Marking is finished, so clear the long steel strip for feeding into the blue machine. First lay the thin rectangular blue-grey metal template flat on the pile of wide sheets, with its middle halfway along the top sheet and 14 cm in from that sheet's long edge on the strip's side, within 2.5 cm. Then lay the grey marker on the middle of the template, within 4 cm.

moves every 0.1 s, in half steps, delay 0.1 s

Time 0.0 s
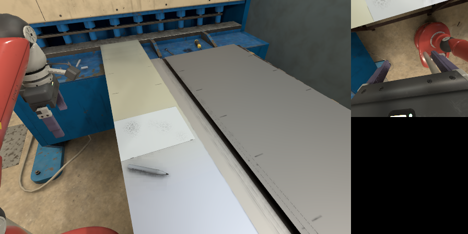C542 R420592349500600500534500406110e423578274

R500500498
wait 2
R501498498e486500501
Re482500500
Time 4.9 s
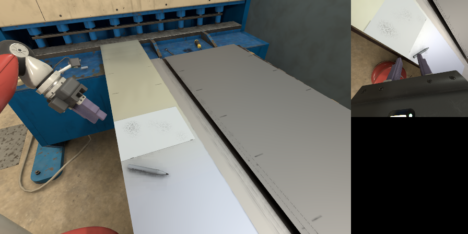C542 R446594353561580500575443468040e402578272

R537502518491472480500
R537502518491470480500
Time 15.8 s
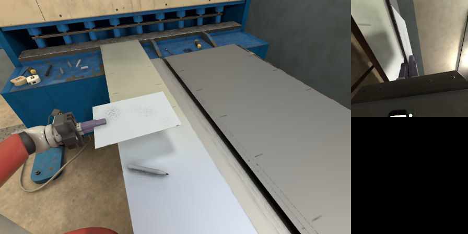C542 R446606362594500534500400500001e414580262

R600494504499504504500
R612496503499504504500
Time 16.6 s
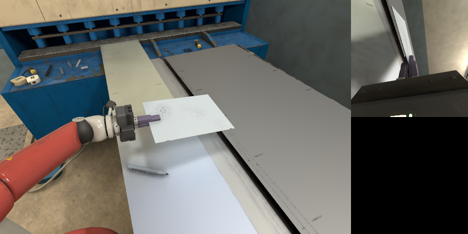C542 R490606365595511530511401503001e415580263

R611496506499504502500
R611496506500506502500
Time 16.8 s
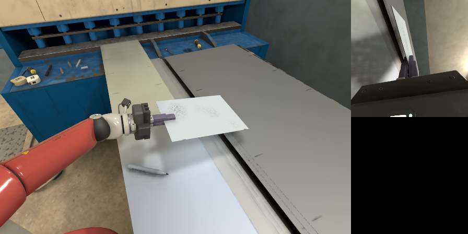C542 R502606366595513529513401504001e416580267

R611498508500504502500
R611498508499504502500
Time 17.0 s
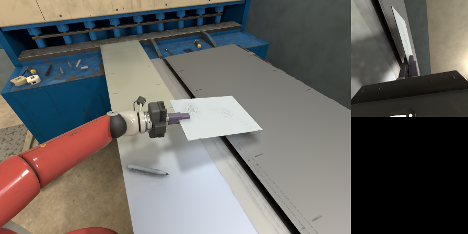C542 R514606367595515528515401504001e418579273

R609498506499504502500
R594504506
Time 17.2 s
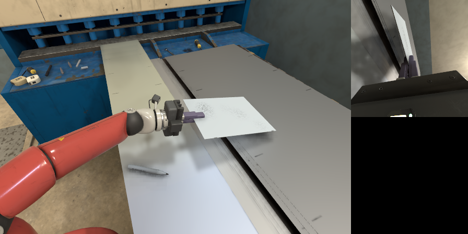C542 R526607368595518527517402505001e421580279

R571514503502502500500
R539522501
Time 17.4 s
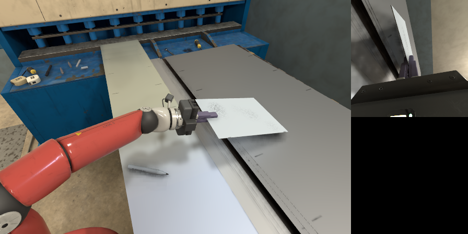C542 R536608368595519526518402505001e425581285

R515528501500502500540
R502518500499500496540
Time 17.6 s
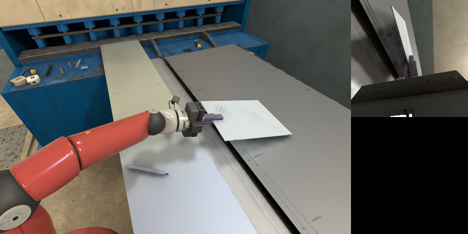C542 R539611369595520526519402505001e427581288

R498504499502500493540
R500496498504500491540
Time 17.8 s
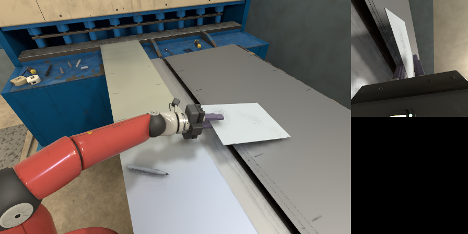C542 R539613369595519526518402505027e427582289

R500496498504500491540
R500496498501500489540
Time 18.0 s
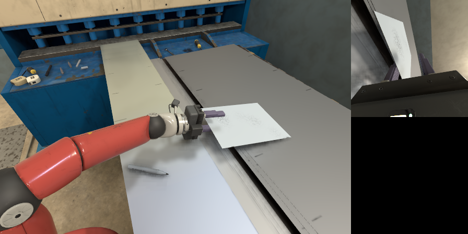C542 R539613369595515526515401504056e427582289

R500496498502500491540
R500496498502500491533
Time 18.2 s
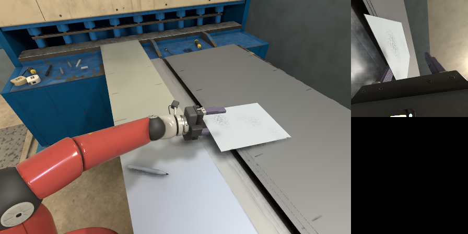C542 R539612369596512526511401504084e427582290

R500494498502500491500
R500496498502500493500
